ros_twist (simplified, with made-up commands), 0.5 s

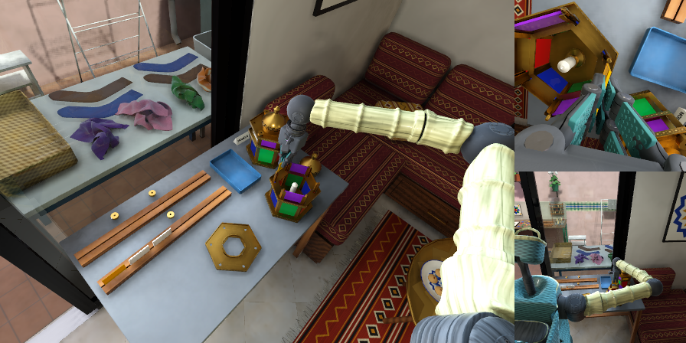R 667 -506 202, 0 0 -100, 99 12 0, 2. Base. Camera 278 83 948, 42 -48 -77, -63 -76 13

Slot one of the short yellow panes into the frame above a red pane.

twist: {linear: {x: 0.000, y: 0.001, z: -0.020}, angular: {x: 0.00, y: 0.00, z: 0.00}}
gripper: {position: 0.000}
cmd_vel: {linear: {x: 0.000, y: 0.000}, angular: {z: 0.000}}
